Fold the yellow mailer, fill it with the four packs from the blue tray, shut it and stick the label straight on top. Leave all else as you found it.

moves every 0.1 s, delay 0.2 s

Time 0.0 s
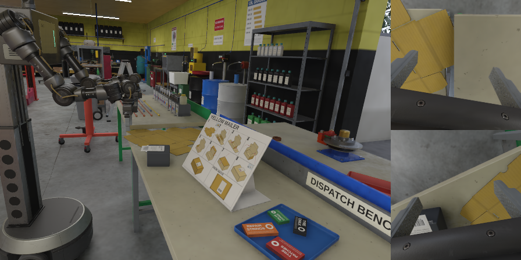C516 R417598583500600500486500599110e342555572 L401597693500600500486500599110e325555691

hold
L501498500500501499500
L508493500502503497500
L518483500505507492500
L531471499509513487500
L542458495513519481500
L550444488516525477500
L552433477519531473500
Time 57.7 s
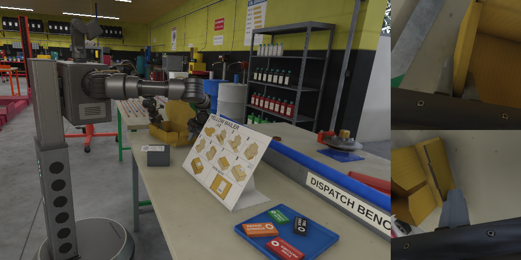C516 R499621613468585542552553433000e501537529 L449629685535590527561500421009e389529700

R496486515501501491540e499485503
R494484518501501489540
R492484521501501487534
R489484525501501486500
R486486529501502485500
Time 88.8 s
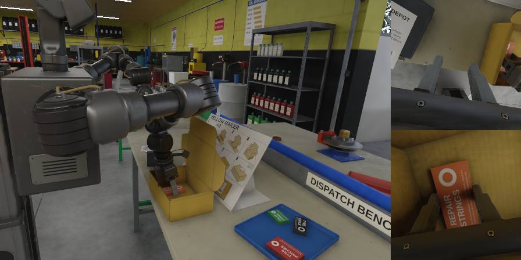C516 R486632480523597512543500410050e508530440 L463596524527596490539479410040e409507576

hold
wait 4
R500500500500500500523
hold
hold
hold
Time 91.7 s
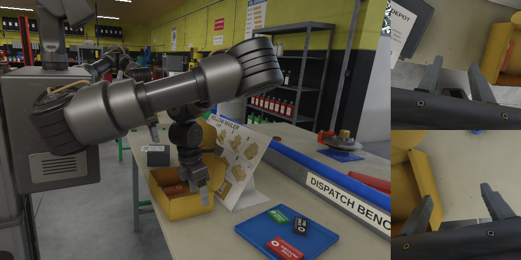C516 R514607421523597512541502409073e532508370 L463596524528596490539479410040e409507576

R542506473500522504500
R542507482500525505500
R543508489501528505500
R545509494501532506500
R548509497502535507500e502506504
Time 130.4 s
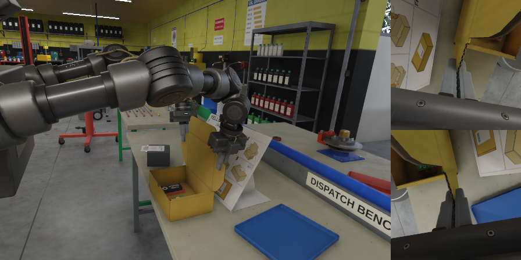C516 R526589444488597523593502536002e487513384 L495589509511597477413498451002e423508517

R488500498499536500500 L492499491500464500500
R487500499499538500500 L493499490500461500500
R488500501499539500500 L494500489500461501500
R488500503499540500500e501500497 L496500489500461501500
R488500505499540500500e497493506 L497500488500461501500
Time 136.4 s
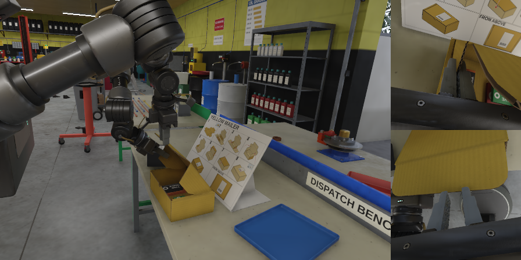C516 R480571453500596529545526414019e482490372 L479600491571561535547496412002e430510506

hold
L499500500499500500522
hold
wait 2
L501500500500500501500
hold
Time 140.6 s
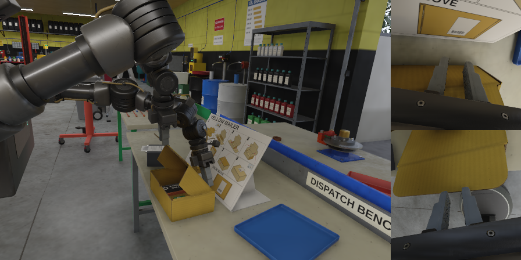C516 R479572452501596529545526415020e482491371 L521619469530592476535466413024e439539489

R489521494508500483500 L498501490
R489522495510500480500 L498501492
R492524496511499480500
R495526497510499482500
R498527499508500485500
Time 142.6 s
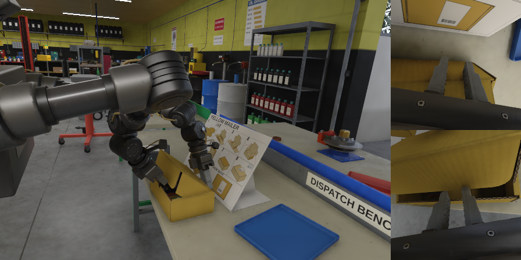C516 R480607453545574550557519420020e487515386 L521619465530592476535466413024e439538489

R500500500 L501500499502500496500
L501499499505500490500
R499500499500501500500 L502498499508500483500
Re498499503 L502497499510501479500e489493535
R499502499 L502496498510501479500
R499502500 L501498498510500481500
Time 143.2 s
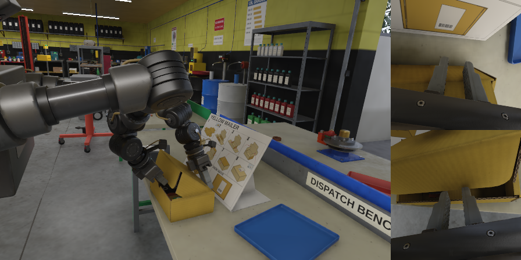C516 R480607452545574550557519420020e487515387 L522618465547587484529468410024e436536500

R499504499 L501500499509500481500
R499504500 L501501499508500481500
R500504500 L501502500507499484500
R500503501 L500503500506499487500
R501502501 L500504500
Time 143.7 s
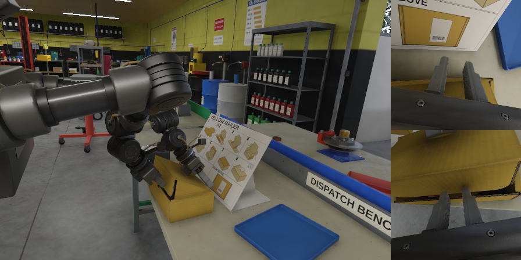C516 R479609451545575549556519420020e487516387 L522616465569572495520474405024e434536506

hold
hold
hold
hold
L499503500500500498500
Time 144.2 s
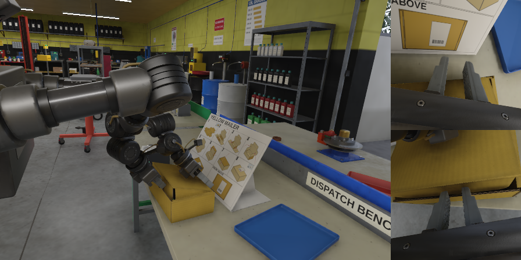C516 R478609451545575549556520420020e487517387 L523616465573568497519476405024e433537506

hold
L499503500500500499506
R499498499 L500499503498499503500
R495494496500499500500 L499494508496499508500
R491486493498499502500 L494486518494498512500
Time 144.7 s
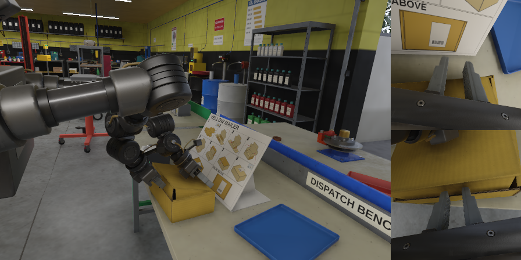C516 R478609451545574550556519420020e487516388 L522616465573569497519475405025e433537507

R489477492495500504500 L486479527494497513500
R498473498493501506500e493466492 L474477537497497509500
R510476505491502508500 L463478544500498503500
R524484513491502510500 L457480548503498499500e466475548
R531493518492502510500 L455480550504498498500e461477548
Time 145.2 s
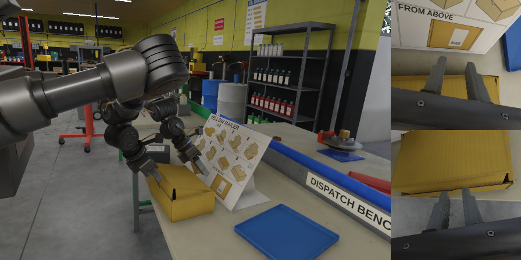C516 R477599450539581543555517418020e484505385 L514607479561579495527473407030e427527518

R526504514494501507500 L455481549504498498500e458480545
R514514507496501504500 L454483548502498498500e453485545
R502521501 L452486549497498496500e441492550
R496525499 L450490548491498495500
R495525498 L449497548484499493500
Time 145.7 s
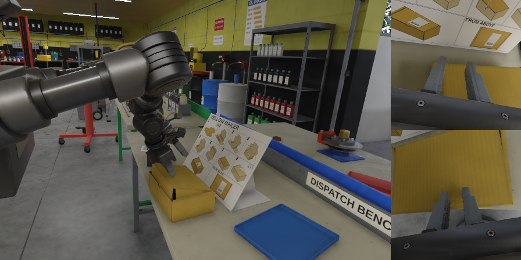C516 R487602454531589534551515415020e486508383 L493599503565576499529475408030e406519542

R496523499 L449502546478499491500
R498520499 L448506547473499490500
R499516499 L447506547470499489500e401537526
R499509500 L447506546470500488500e412533512
R500503499 L447507546470500488500e423528504
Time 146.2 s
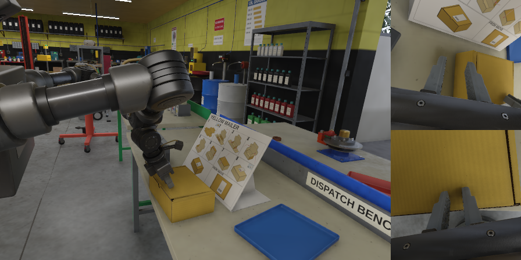C516 R485612454531588534551515415020e488516385 L469599526574562475525440424030e363532564

R501492498500500501500 L448507546470499488500e438526498
R503481494499500502500 L448507546470499489500e451523495
R511475481497500504500 L447507546470499489500e465523494
R520477464495500506500 L448507545470499489500e482528494
R527482451493501508500 L454510541472499490500
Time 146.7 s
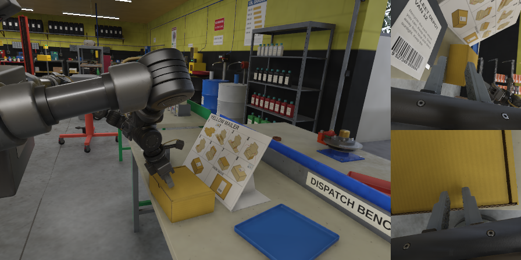C516 R486607451529590533551515415020e488512381 L444602549583529453512408464030e333544564

R531485444492501510500e507485445 L462514534475500491500
R533486442491501510500e504486446 L480523519482500493500
R533485442491501510500e501488449 L498533503489500496500
R528487448492501510500e499491459 L509529495
R523490458494501508500 L509517495497500499500
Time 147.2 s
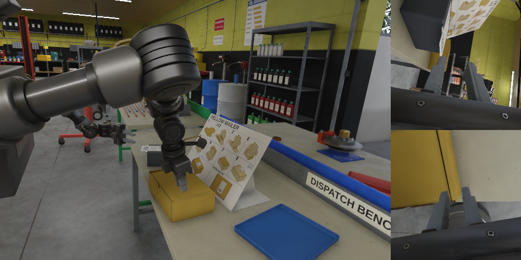C516 R500599425515596521547512413020e490505355 L429610563585502448501400498030e336565561

R515493473496500505500 L505506498
R506497488
R501499498
hold
R500500500
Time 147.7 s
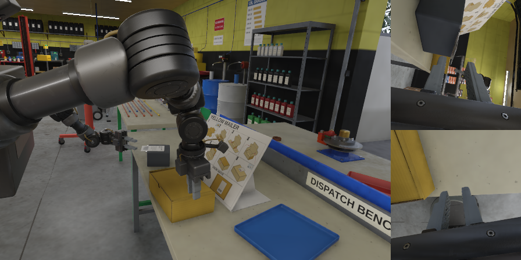C516 R506596413507598516546511412020e489503347 L431615562585500448500400500030e339571559

hold
hold
L500499499
hold
hold
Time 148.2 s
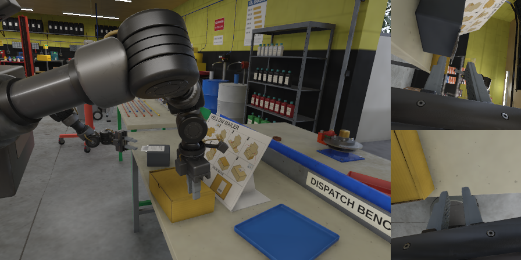C516 R506596413508598516546510412020e489503347 L432615562585500448500400500030e339571559

hold
L504500497
L509500495
L514500491
L518500490501501500500
L520500488
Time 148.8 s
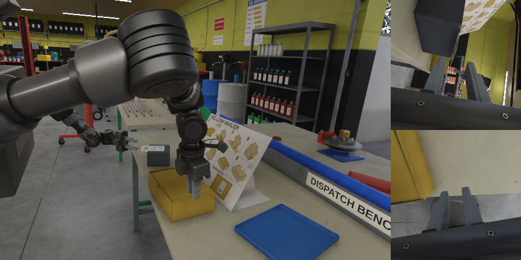C516 R506596413508598516546510412020e489503347 L434615560586500448500400500030e340570559

L520499489500501500500
L516500490
L512500493
L507500495
hold
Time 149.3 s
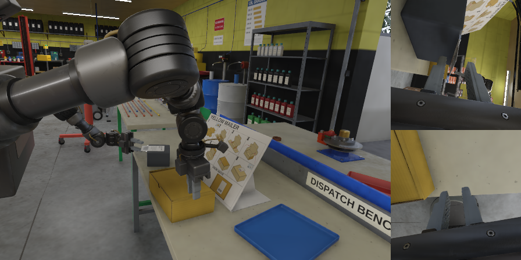C516 R506596413508598516546510412020e489503347 L442615555585500447500400500030e345570559

hold
hold
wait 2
L499500501
hold
hold
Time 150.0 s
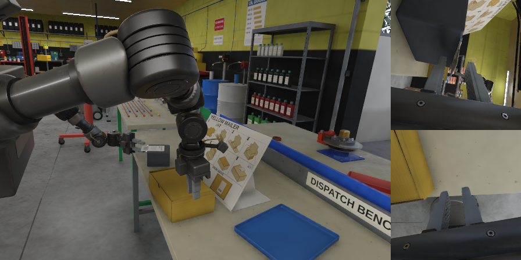C516 R506596413508598516546510412020e489503347 L443615554585500447500400500030e345569559

hold
R500500500500500500480 L500500500500500500470
hold
hold
hold
hold
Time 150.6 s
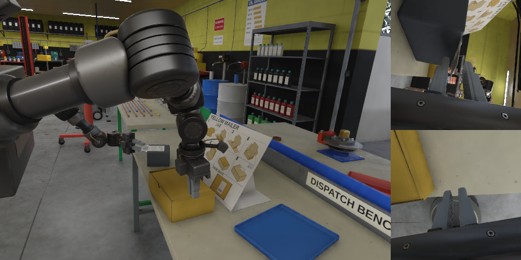C516 R506596413508598516546510412000e489503347 L443615555585500447500400500007e345570559

hold
hold
hold
L500499500
L500496500
L500491500500500501500e500488504
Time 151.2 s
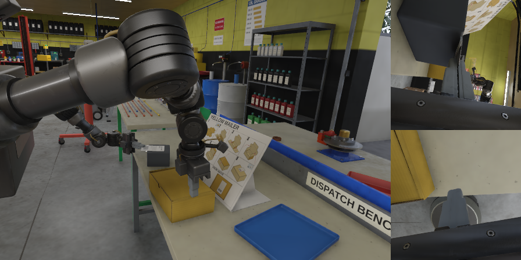C516 R506596413508598516546510412000e489503347 L443615555585500447500400500000e345570559

L499486500500500503500
L498482500500500504500
L495476502500500504500
L495471502499500504500
L497471498499500504500
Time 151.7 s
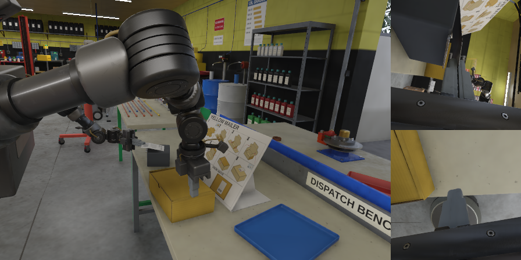C516 R506597413508598516546510412000e489503347 L443609555585503447504400500000e342560562

L501475489499499504500
L509483474500497503500
L516490461500496502500
L523497451500495501500
L526500447500494501500e515502501
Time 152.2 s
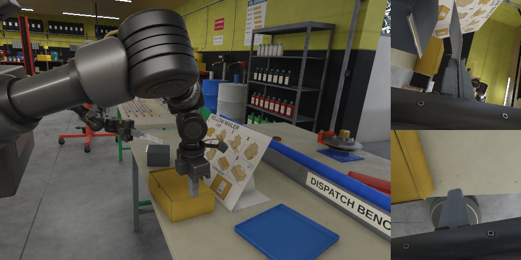C516 R506596413508598516546510412000e489503347 L444598549586508449510400501000e336550564

L527501445500494500500e522506501
L527500445500494500500e527510500
R500500503 L527501444500494500500e531514499
R501500508 L527501444500493500500e536517497
R502501522499501500500 L528501444500493500500e541519495
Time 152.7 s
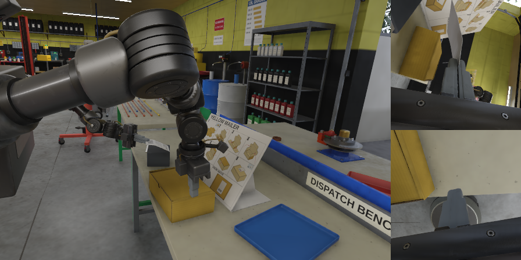C516 R506597413508598516546510412000e489503347 L456598523590508458510401502000e346553564

R504502535498501500500 L528502446500494500500e544523491
R504502546498501500500 L527502446500494500500e548526487
R505502549498501500500 L527502446500494500500
R505502549498501500500 L527501445500494500500
R504502548498501500500 L527501444500494500500
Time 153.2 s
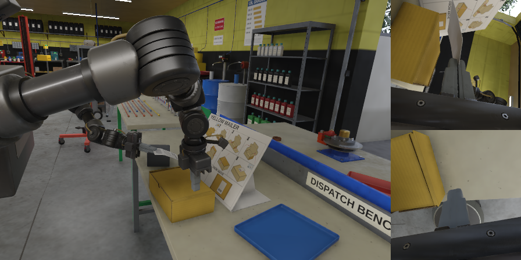C516 R508597427508599513545509411000e489504365 L468598496594508468510401503000e368565558

R504502549498501500500 L527501444500493500500e553537463
R504502548498501500500 L526501447500493500500
R504501541 L522501455500495500500
R503501530 L517501465500496500500
R501500516500501499500 L509500480
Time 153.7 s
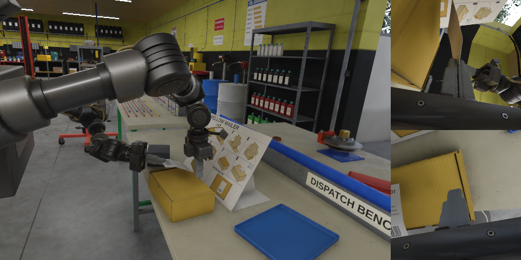C516 R511598451507599509544506410000e483509391 L480599470597508478510401504000e391582541

R500500506
hold
R500500500
hold
R500500500 L500502500
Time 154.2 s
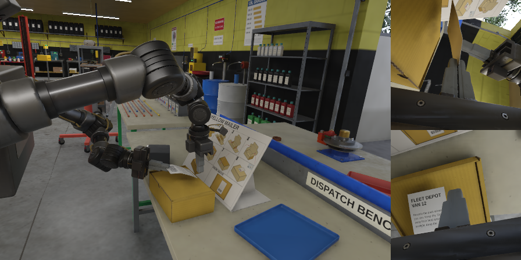C516 R511598457508599509543505410000e481510396 L483599462598508480509401504000e394585536

R499501502 L500506500
R495506508 L500512500
R489513517 L500518500e499507495
R485519524 L499520500e499508494
R483522529 L499519500
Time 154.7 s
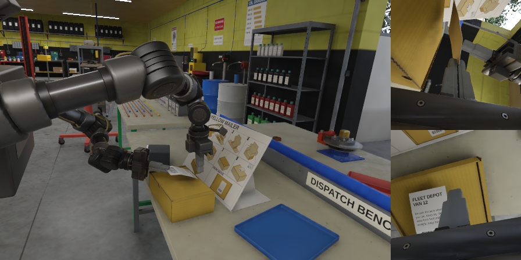C516 R510600458508599509543505410000e480512399 L484602462598508480509401504000e393587535

R485522525 L499513500
R489520518 L500507500
R494518509500500500500
R498517504
R500516501
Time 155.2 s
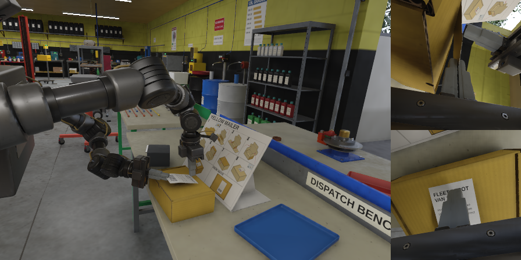C516 R504610470508599509543505410000e476521409 L483609463598508480509401505000e393590533

R500512500
R500509500
hold
hold
hold
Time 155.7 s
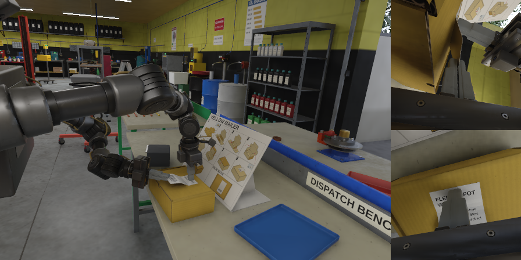C516 R504614470508599509543505410000e475523410 L484609463598509480510401504000e393589533

L501501501
hold
hold
hold
L501500501500500500512
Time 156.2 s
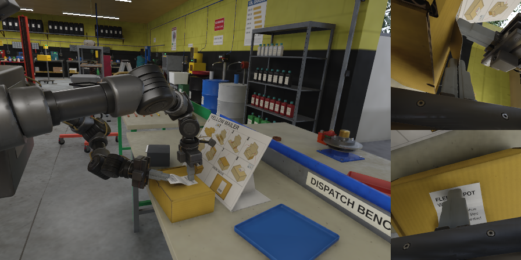C516 R504614470508599509543505410000e475523410 L484609463598508480509401504000e393589533

hold
hold
hold
L500500501
L496499500
